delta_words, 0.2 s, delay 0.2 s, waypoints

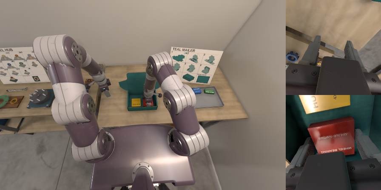R 42 803 400, 0 100 1, -5 -1 100, 94. L -256 645 401, 0 100 -1, 37 -1 -93, 56. Base. Camera 1676, 0 86 50, 100 0 0

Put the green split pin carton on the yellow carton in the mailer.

R right 1 up 33 away 2 tipaway 0 L right 0 tipaway 0 B500500500
